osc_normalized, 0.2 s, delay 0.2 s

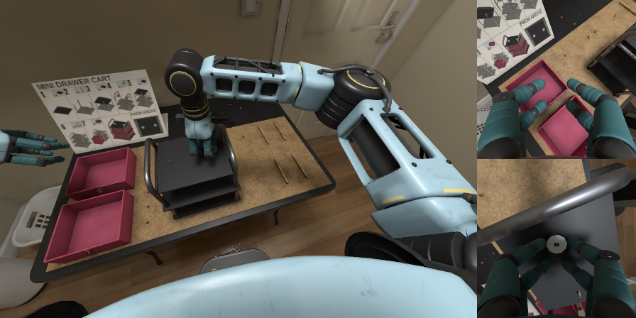R 435 24 230, 0 0 -100, -97 26 0, 28, tips 18 -22 131, 19 23 131, -19 17 130, -19 -16 130. L 469 409 278, 47 -33 -82, -58 -82 0, 30, tips 19 22 131, 19 -24 131, -19 -23 131, -19 22 131. Base. Camera 124 -12 601, 56 -11 -82, -19 -98 0

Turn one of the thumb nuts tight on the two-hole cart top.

[-0.039, -0.028, 0.000, 0.000, 0.001, 0.615, 0.42, 0.000, 0.000, 0.000, 0.000, 0.000, 0.000, 0.000, 0.012, 0.003, 0.000, -0.012, 0.002, 0.000, 0.000, 0.000, 0.000, 0.000, 0.000, 0.47, 0.000, 0.000, 0.000, 0.000, 0.000, 0.000, 0.000, 0.000, 0.000, 0.000, 0.000, 0.000, 0.000, 0.000, 0.000]
